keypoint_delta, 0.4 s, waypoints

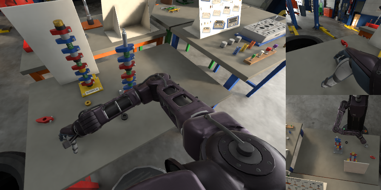R -303 510 141, -26 87 -42, -85 0 53, 51, tips 13 -4 105, 13 83 105, 6 36 62, -8 34 55, -18 33 50. Base. Head -28 52. Camera 1265, 0 79 61, 100 0 0

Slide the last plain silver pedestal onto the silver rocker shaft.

R492519509504500497496500502t500500500i501500500m500500500r500500500l500500500 B500500500 E500500
